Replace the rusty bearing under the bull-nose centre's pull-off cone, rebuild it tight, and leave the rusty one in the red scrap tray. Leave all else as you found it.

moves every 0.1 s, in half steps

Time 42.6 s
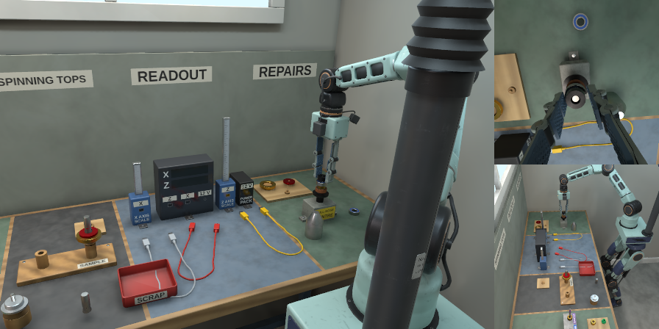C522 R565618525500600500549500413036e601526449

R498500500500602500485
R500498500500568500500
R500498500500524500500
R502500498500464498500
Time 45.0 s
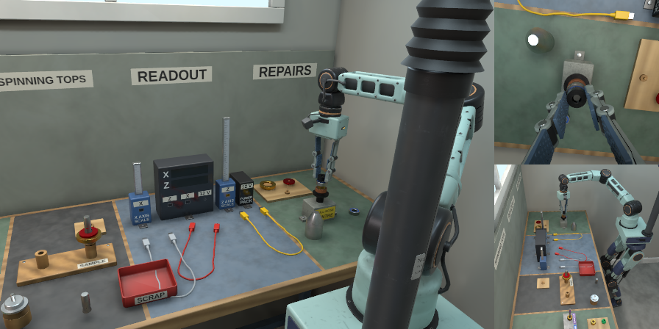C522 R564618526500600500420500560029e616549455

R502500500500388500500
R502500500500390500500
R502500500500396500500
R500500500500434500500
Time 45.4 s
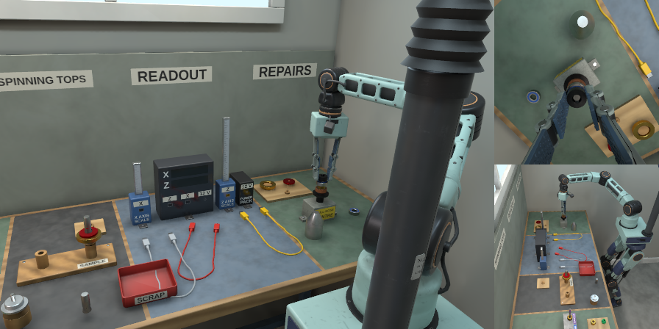C522 R564618526500600500402500483029e618553455

hold
hold
hold
R500500500500496500510
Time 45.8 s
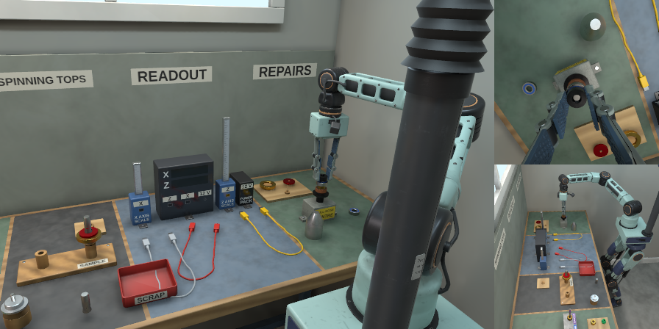C522 R564618526500600500404500473029e618554456

R500500500500498500508
R500500500500538500500e500500500
R500500500500582500500
R500500500500602500500
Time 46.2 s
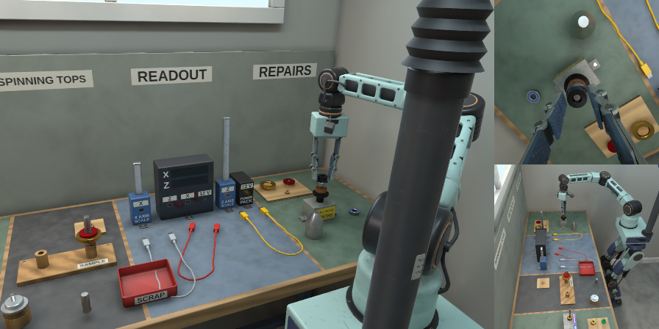C522 R564618526500600500400500500037e618553455

R500500502500606500500
R500500502500608500500
R500500502500608500500e494484497
R500500500500606500500
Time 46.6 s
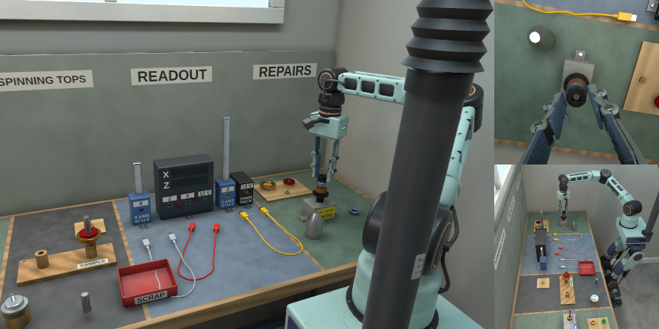C522 R564618526500600500431500572037e616548455

R502500500500608500500
R502500500500608500500
R502498500500606500500
R500500500500606500500e491480494
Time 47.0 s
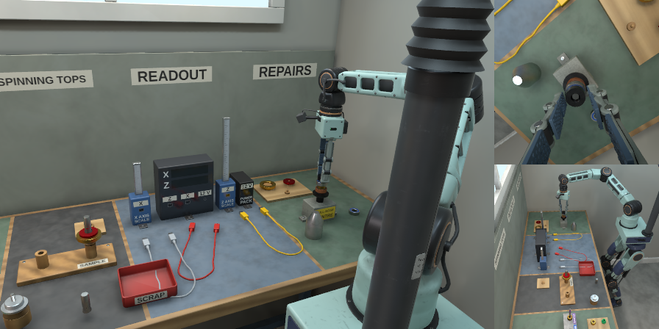C522 R564618526500600499504501600037e614543453

R500500500500606500500
R500500500500606500500
R500498500500606498500
R500498498500608498500
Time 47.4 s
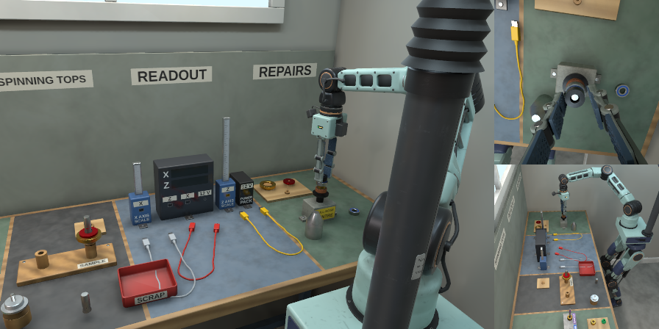C522 R564618526500600499574500567037e611538452

R502500498500608500500e489478492
R502500498500608500500
R500500500500606500500
R498500500500606498500
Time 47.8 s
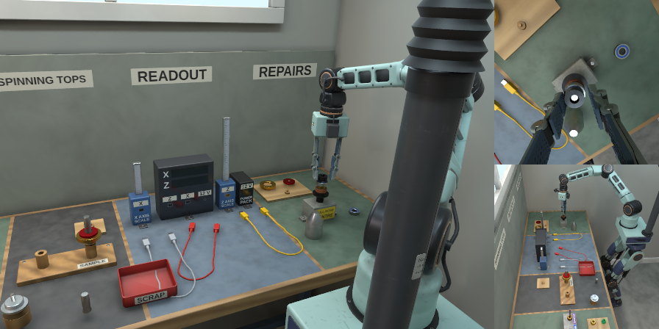C522 R565618526500600500600500492037e607533450

R500500498500606500500
R500498500502606500500e483478493
R500498500500600500484
R498500500500566500500
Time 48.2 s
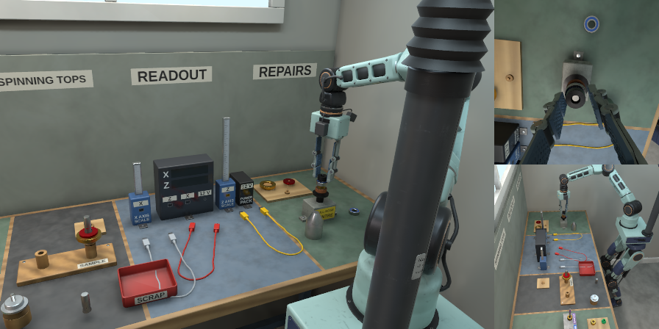C522 R565618525500600500566500425036e603528449

hold
R502500498500466500500
R502500498498416500500
R502500498498394500500
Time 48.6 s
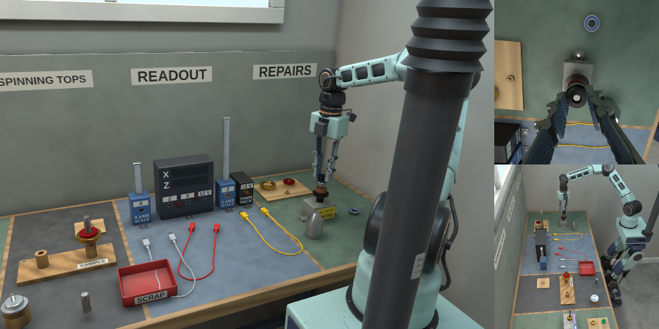C522 R564618526500600500578500437029e604529449

R502500498500390500490
R504500499500392500500
R504500499500392500500e525530507
R504500499500390500500
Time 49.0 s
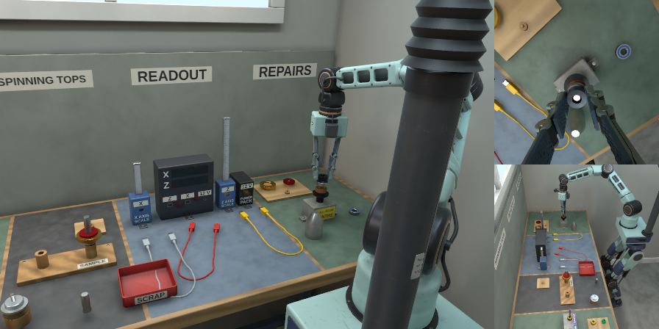C522 R564618526500600500599500512028e608534451

R504500499500390500500
R504500499500392500500
R504500501500390500500
R506500501500392500500
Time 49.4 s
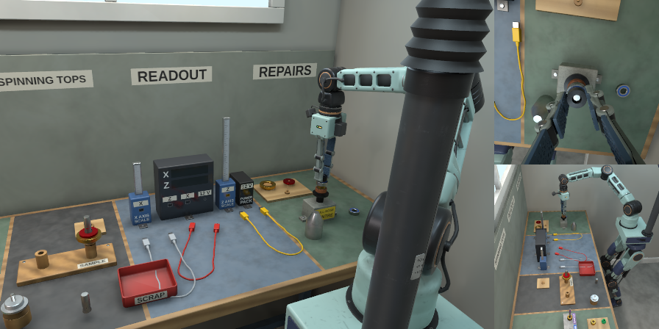C522 R564618526500600500560500580028e612539452

R506500501500392500500e517530507
R504500501500392500500
R504500501500392500500
R504500501500392500500
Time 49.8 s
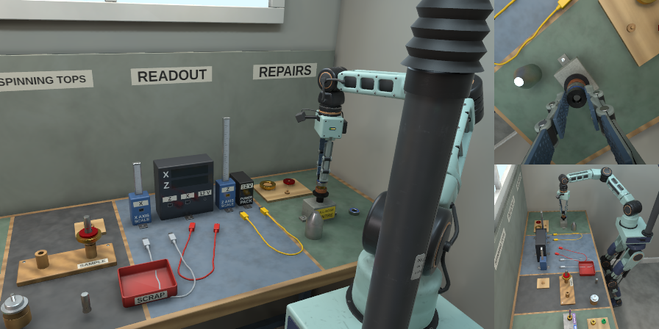C522 R564618526500600500485500599028e615545453

R504500501500390500500
R504500503500392500500e511530508
R504500503500392500500
R504502501500390500500
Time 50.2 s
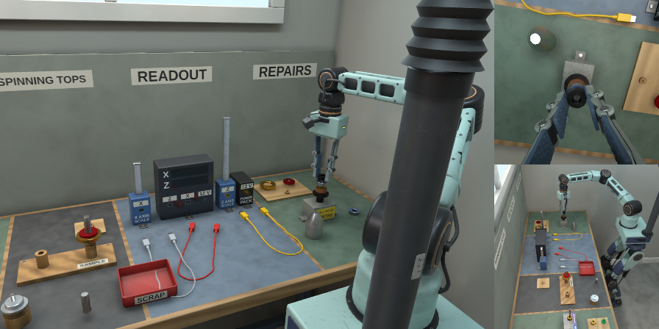C522 R564618525500600500418500557028e617550455

R502502500500392500500
R502502500500392500500
R502500500500400500500
R500494500500438500500e504514503
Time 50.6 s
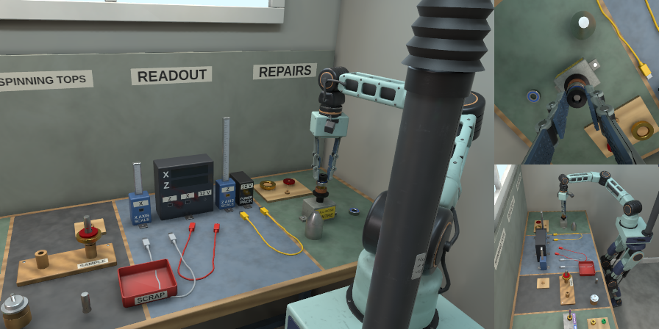C522 R564618525500600500402500482028e618553455

R500490500500478500500
R500492500
hold
hold
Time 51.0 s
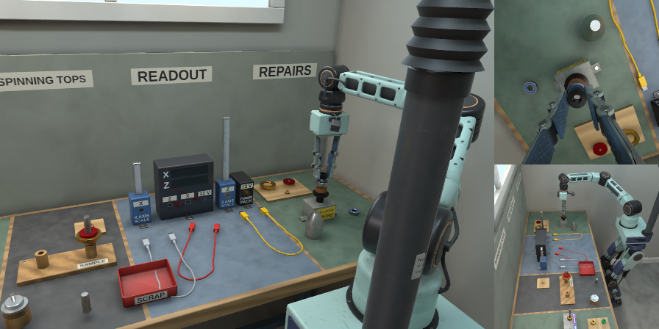C522 R564616525500600500404500472028e618554456

R493484503500512500500
R484472507500526500500
R462480515500544500500
R441500523500562500500
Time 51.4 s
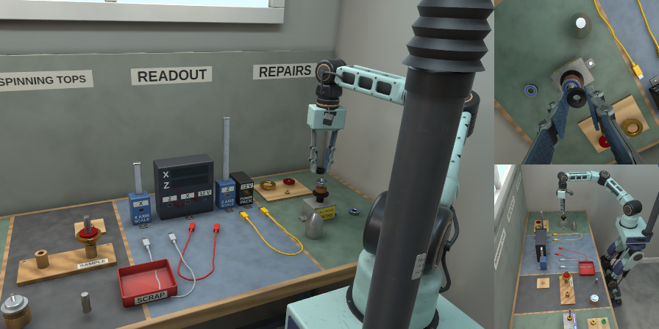C522 R560613527500600500400500491028e613552457

R425522532500570498500
R418538533500572498500
R429560529502576500500
R447576522504576501500e462536527
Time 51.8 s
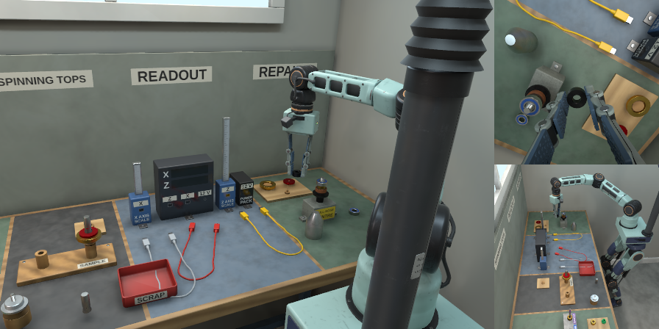C522 R544621534501600499410501544028e599554465

R464590516502578500500
R478596510502580500500
R489590504502572500500
R496578499502558500500
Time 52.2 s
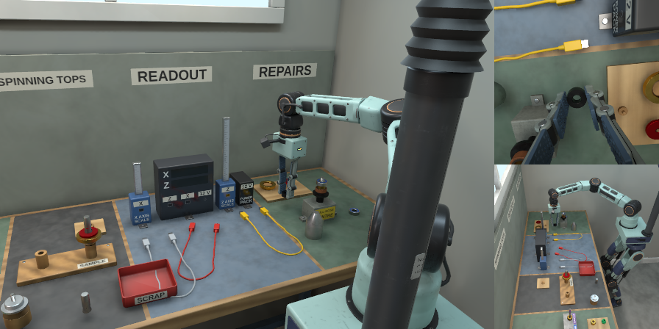C522 R538640536501600500448501586028e594562469

R500558500502540500500
R502538500500524500500
R502524498500512500500
R500516500
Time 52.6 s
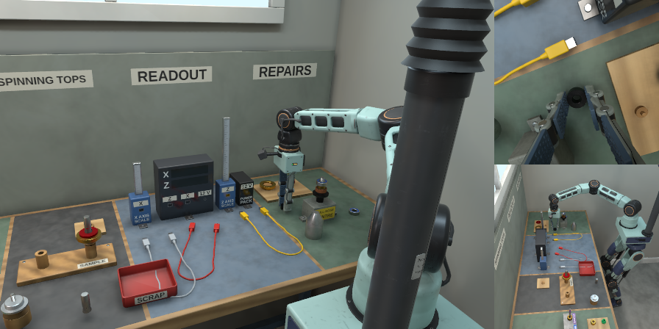C522 R538650536500600500468500595028e594566470

R500508500
R500504500500500500500
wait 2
R500502500
R500500500500500502516
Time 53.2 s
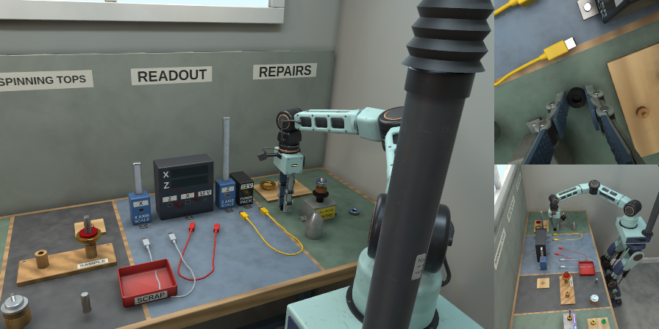C522 R538651536500600500468500595028e594566470

hold
hold
hold
hold
hold
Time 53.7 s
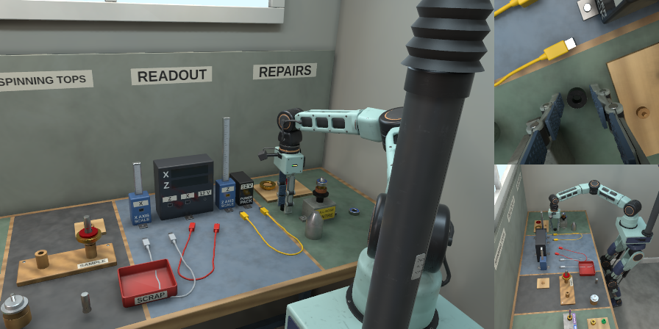C522 R538651536500600500468500595045e595566470

R502482500500504498500
R504462499500508498500
R516440493500516500500
R529426487500524500506
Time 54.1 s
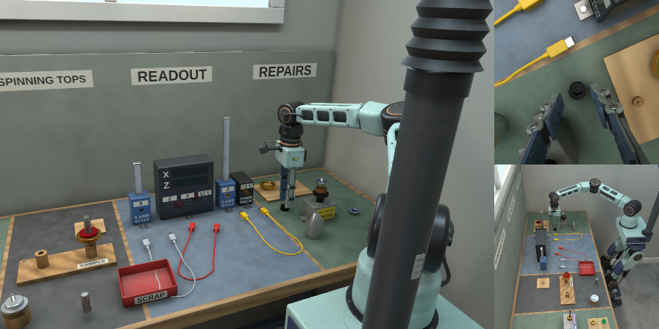C522 R540643535500600500475500597045e596562468

R544416482500534500500e537454475
R553416478500542500510
R562418475498544502500
R564422475498542502500
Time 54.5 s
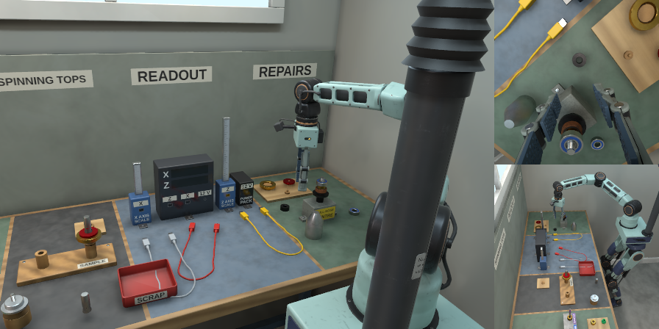C522 R551625531500600500503500600055e605550461

R561430477498542500500
R555442478498540500500
R540464483498528500500
R529482489500514500500
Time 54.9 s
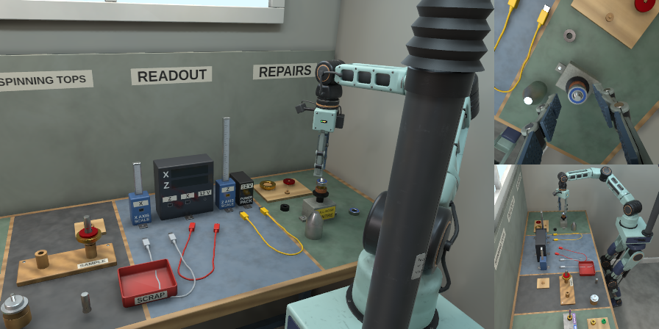C522 R562613526500600500531500595055e612542453

R513496494500506498500
hold
hold
hold
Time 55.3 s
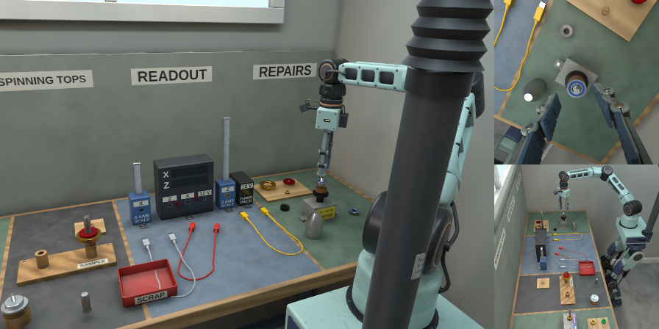C522 R564612526500600500533500594055e613541452

R500520502
R498538502
R498544502
R498538500500500502468
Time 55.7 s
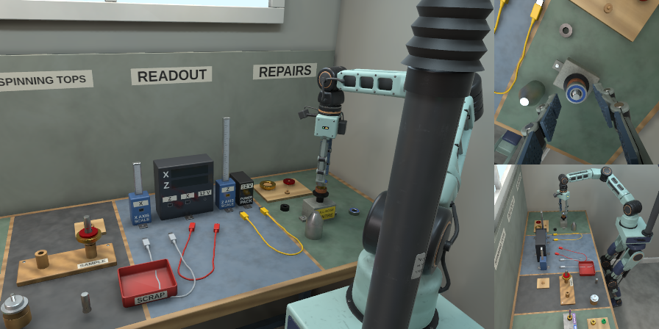C522 R564619526500600500533500594055e614543453

R500524500
R502510500500500500500
hold
hold
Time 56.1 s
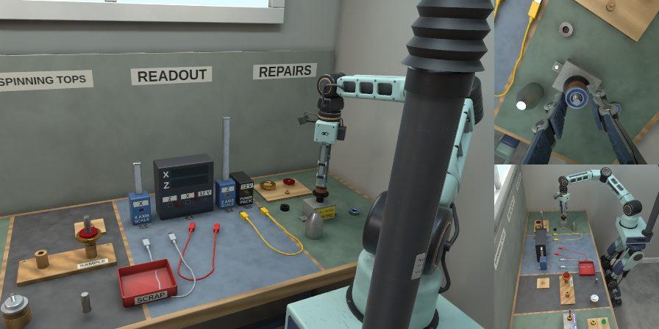C522 R564622526500600500533500594034e614545454

R500492502500546500500
R500486502500592500500e489478494
R500482500500610498500e487474491
R500482500502612498500
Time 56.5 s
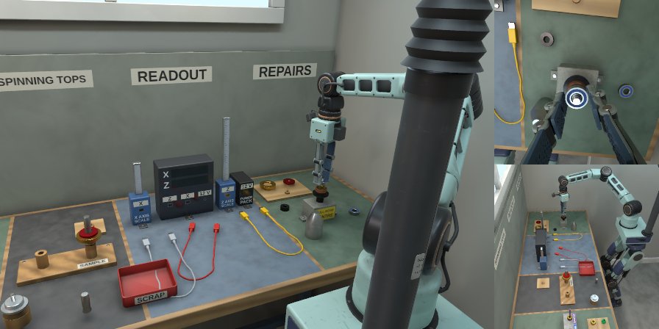C522 R564621526500600499577501564033e612542453

R500484500502612498500
R500486500500612500500
R500488500500612500500
R502494500500612500500
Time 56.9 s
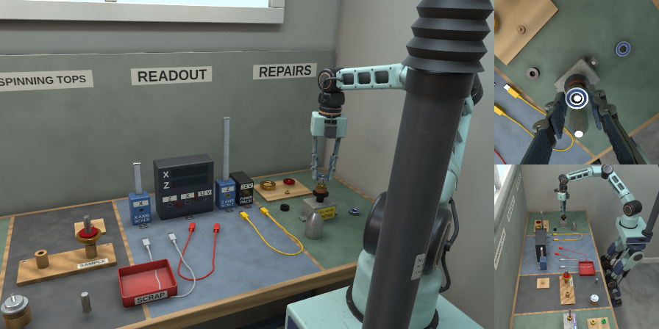C522 R564618526500600500599500486033e608534451

R500492498500612500500e481476492
R500488498500606500500e481476492
R500484500500582500500e483478493
R500482500498550500500
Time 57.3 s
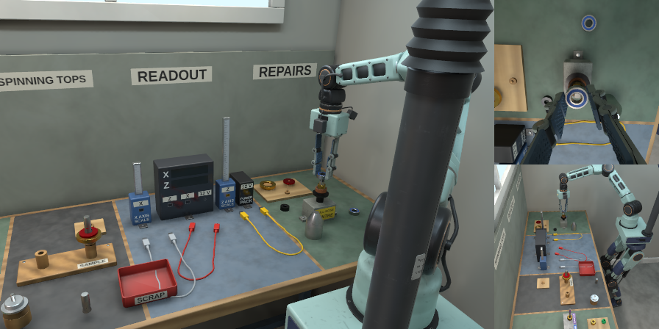C522 R564616526500600500563500422033e604529449

R502488500498524500500
R502496500500508500500
hold
hold
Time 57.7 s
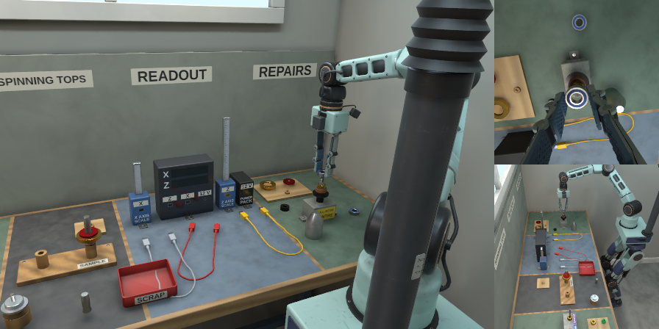C522 R564614526500600500554500416033e603528449

R504488491500492500500
R510478480500484500500
R524486458500470500500
R536506438500460500500
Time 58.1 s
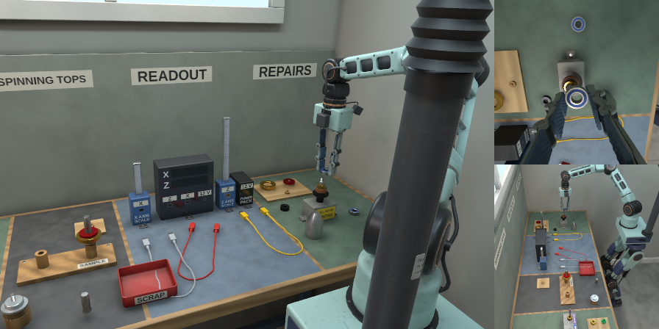C522 R566612521500600500564500423033e606525444

R544526427500456500500
R545540423498456500500e555494447
R539560434498456500500
R530578449498456502500
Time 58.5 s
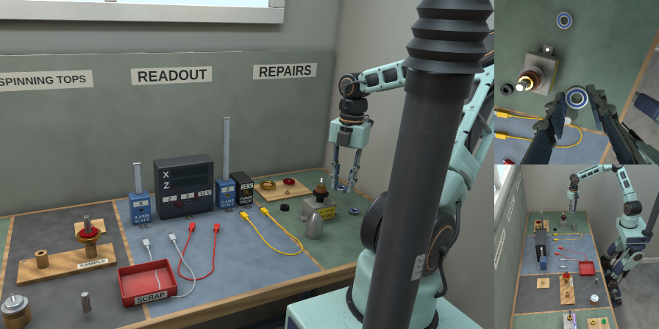C522 R576620506500600501586500448033e617523433

R519592465498454502500
R512596478498454500500
R506590489500460500500
R503576496502468500500e520544524
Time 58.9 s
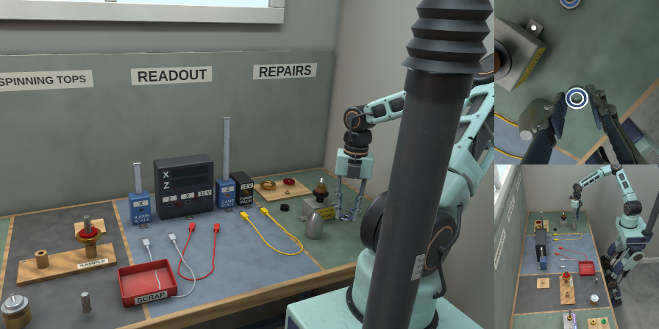C522 R579640500500600499598500479033e624531436

R500556498502478500500e512536521
R500538500500486500500e505524515
R500524500500492500500e502514509
R502516500e501508506
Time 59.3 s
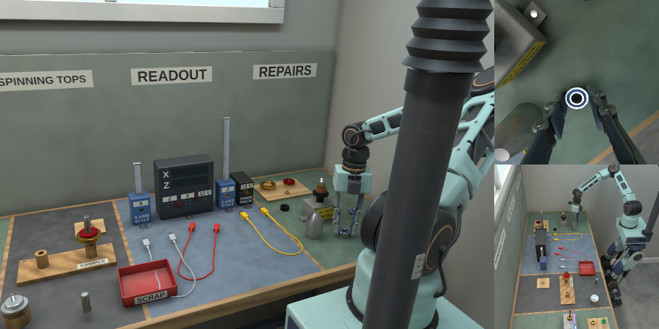C522 R579650500500600499600500492033e626537439

Re500504502
hold
hold
hold
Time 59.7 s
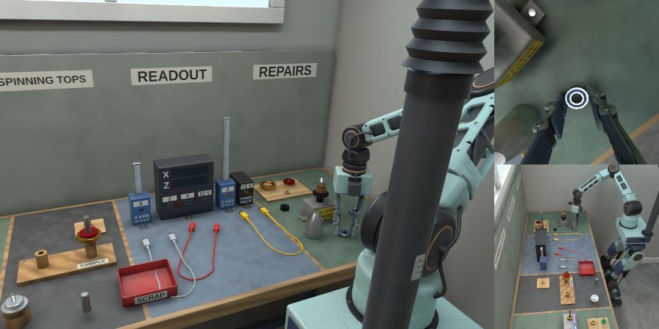C522 R579651500499600499600500492033e626538439

R500502500500500498516
hold
hold
hold
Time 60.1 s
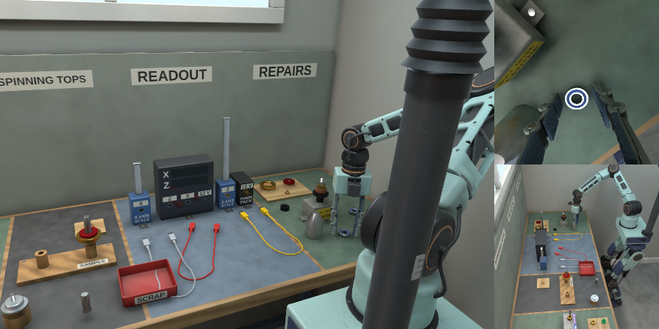C522 R579651500500600500600500492049e626537439

hold
hold
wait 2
R500480500502500500500
R500458502506498501500
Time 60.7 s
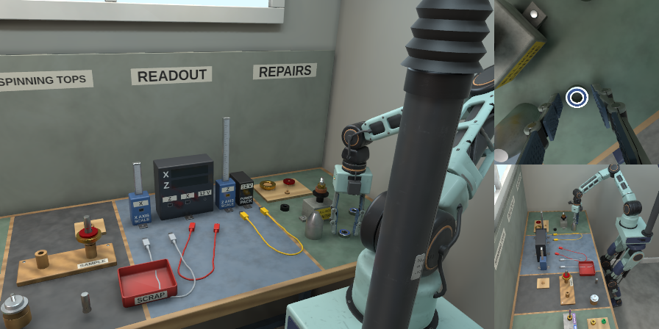C522 R579648500500600501600500492049e626536439

R497430504512496500500
R494412509516494499500e497448451
R487402524521494498500e493448454
R479404537523494498496e487456463
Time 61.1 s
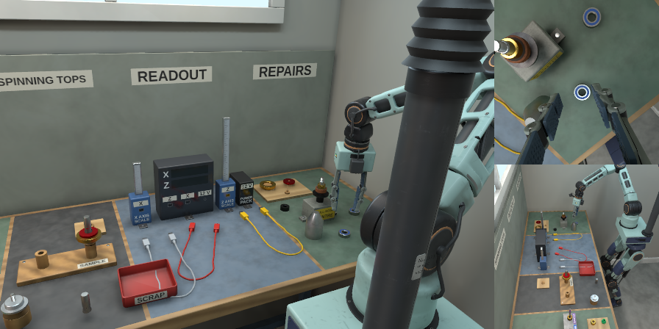C522 R577629504501599515600500496049e625526429

R467414557522492500500e478468486
R458430569520492500500e474482507
R453448577522494500500e474492521
R456466571522494500500
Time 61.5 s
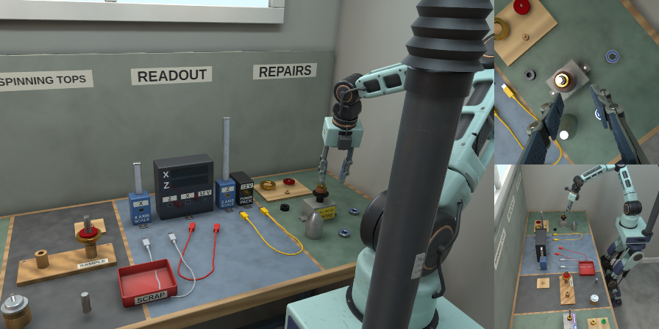C522 R568615518500595531600500502045e619521429

R467484555516494501500
R481500535508496500500
R493504517504500501500
R497500504
